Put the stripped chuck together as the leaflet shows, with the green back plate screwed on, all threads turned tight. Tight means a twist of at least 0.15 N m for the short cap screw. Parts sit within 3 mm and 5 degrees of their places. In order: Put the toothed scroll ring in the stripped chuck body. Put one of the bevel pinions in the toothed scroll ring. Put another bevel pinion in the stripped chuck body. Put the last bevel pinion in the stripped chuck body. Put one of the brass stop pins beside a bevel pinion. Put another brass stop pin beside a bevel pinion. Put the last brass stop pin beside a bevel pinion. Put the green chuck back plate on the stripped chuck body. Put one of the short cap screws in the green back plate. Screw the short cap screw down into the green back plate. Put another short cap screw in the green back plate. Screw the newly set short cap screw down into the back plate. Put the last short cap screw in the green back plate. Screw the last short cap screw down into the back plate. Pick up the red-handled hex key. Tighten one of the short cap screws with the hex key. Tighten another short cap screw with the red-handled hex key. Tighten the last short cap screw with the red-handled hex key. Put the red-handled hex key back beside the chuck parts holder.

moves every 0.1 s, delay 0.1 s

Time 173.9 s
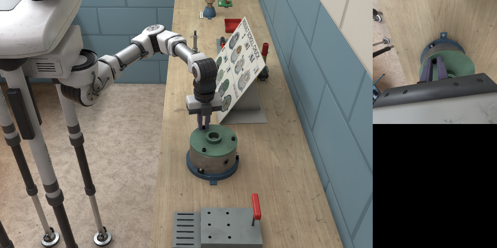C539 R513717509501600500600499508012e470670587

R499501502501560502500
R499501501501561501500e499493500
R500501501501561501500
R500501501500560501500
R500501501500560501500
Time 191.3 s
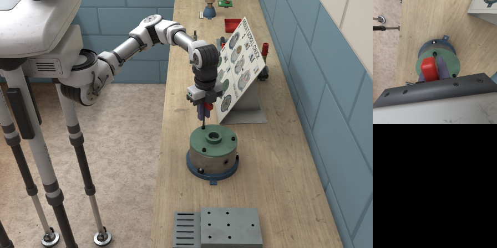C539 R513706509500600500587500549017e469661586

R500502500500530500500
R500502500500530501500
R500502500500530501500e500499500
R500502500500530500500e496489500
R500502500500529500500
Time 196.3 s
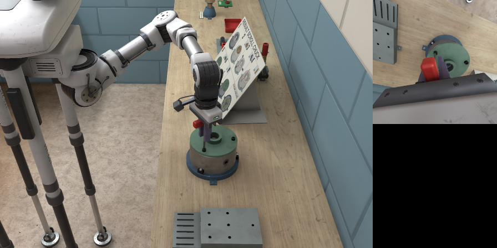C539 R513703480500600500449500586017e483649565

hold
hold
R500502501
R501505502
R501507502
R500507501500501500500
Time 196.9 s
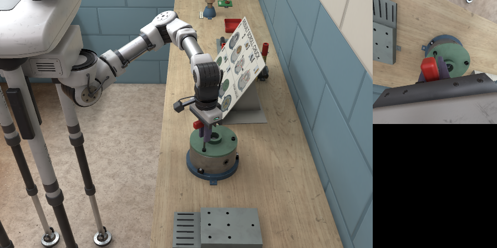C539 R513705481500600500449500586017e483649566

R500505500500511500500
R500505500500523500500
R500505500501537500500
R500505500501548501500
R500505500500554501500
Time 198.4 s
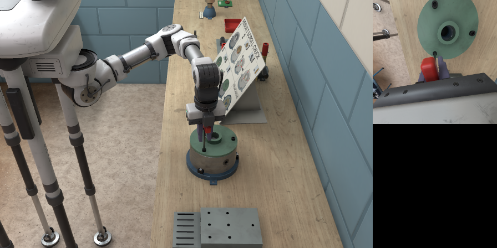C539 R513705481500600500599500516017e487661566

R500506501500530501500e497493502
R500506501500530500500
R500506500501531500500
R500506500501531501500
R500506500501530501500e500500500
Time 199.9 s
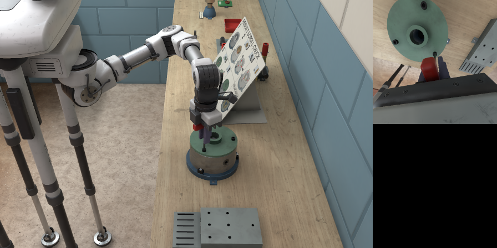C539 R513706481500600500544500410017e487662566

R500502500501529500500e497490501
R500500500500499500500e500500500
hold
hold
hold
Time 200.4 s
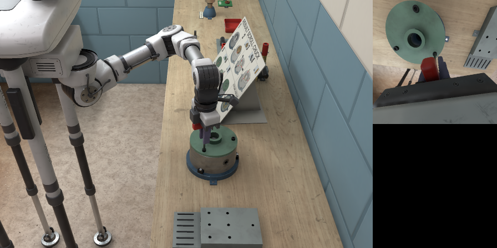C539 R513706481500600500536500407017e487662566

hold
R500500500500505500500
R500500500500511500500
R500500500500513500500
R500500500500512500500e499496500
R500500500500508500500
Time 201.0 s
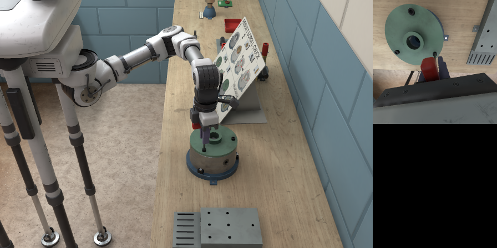C539 R513706481500600500524500403017e487663566

hold
hold
R500497499501499500500
R500493499501497499500
R503489494500494499500
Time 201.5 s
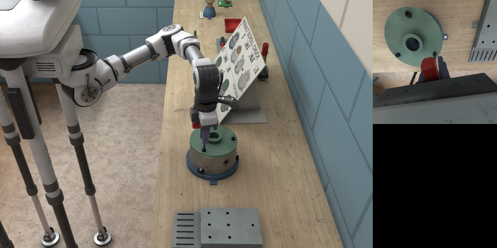C539 R513706481500600500519500402017e487661566

R507488487499491499500
R515498474500484500500
R523506461500477500500
R529512451500470499500
R531516447499465499500
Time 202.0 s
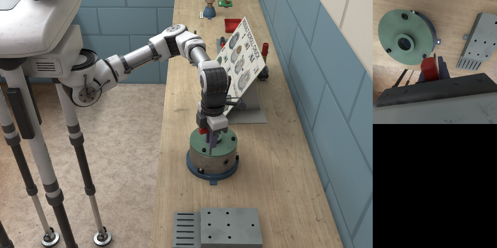C539 R519704470500600501542501409017e492657555

R532519445499463499500
R532520445499462499500
R532521445499462498500
R531522446499463498500
R529522451499468499500
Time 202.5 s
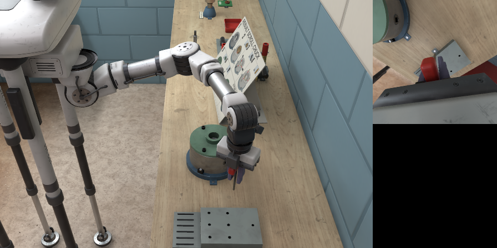C539 R535714441499600501589501455017e501659524

R524521459499474499500
R517517472499482499500
R510512484500489499500
R505506493500495499500
hold
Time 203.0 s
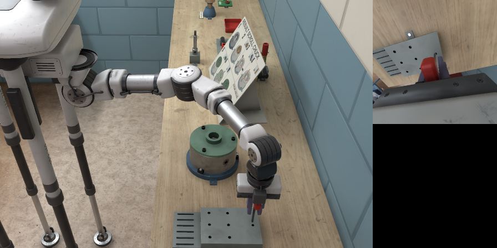C539 R546724423500600501600500495017e501666500

hold
hold
hold
R499502500500499500500
R499504499
R500505500
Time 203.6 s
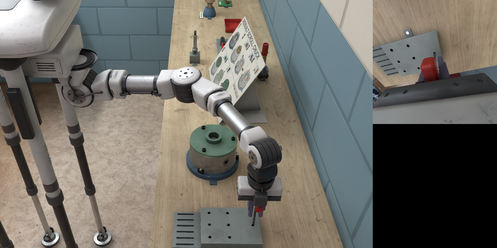C539 R546725422500600500600500497017e501666500

R500506500
R500506500
R500505500
R500505500
R500505500
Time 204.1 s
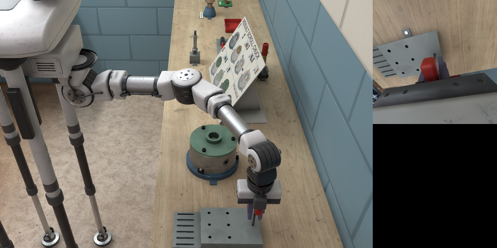C539 R546728422500600501600500497017e501667500

R500505500
R500505500
R500505500
R500505500
R500505500
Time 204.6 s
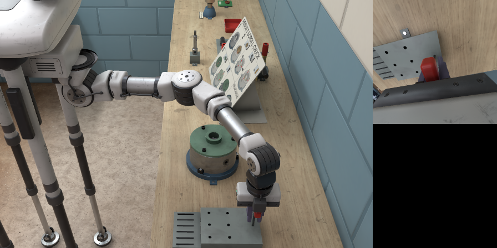C539 R546731422500600500600500497017e501669500

R500505500500500500517
hold
R500501500
hold
hold
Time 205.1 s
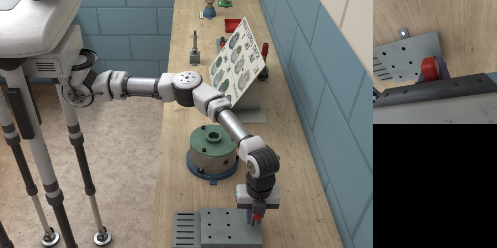C539 R546733422500600500600500497024e501670500

hold
hold
hold
hold
R500494500
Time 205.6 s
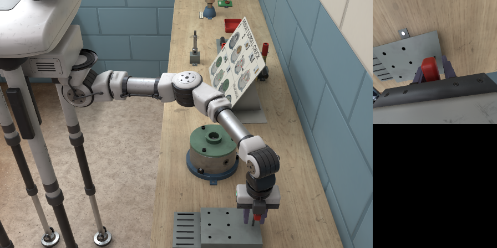C539 R546733422500600500600500497034e501670500

R500487500
R500474500
R499463500
R497454500
R494451500
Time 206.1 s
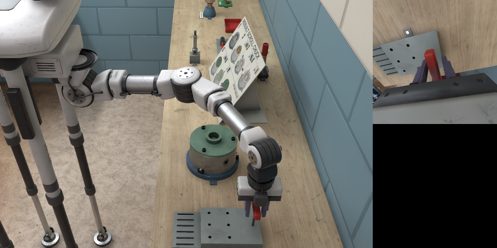C539 R546722422500600500600500497034e500665500

R484455500
R473463500500500501500
R467470501
R468475501
R475483500
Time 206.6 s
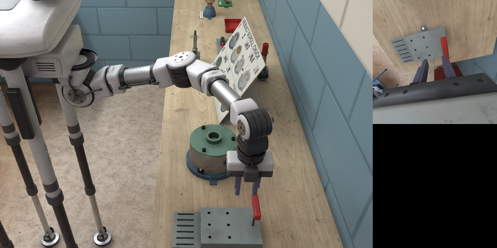C539 R536700422500600500600500497034e498653503

R485490500
R493496500
hold
hold
hold
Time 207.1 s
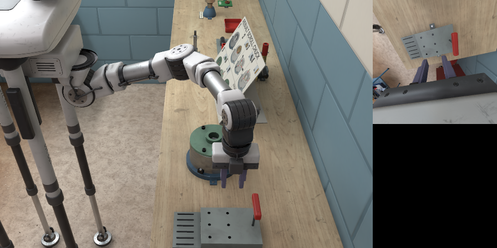C539 R529695422500600500600500497034e497650506

hold
hold
hold
hold
hold
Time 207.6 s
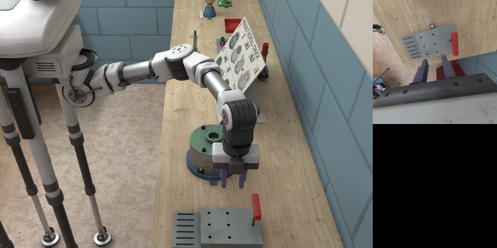C539 R529695422500600500600500497034e497650506

hold
hold
hold
hold
hold
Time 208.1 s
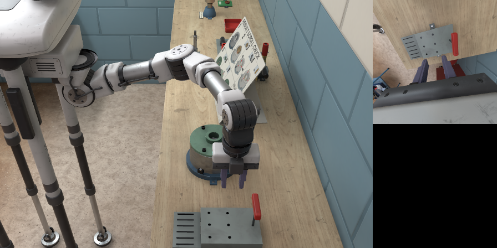C539 R529695422500600500600500497034e497650506

hold
hold
hold
hold
hold
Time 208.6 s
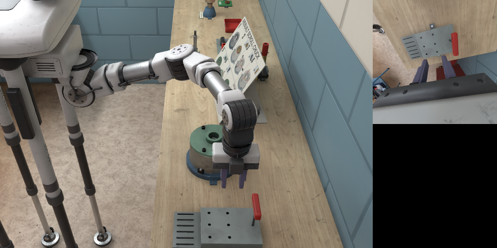C539 R529695422500600500600500497034e497650506

done
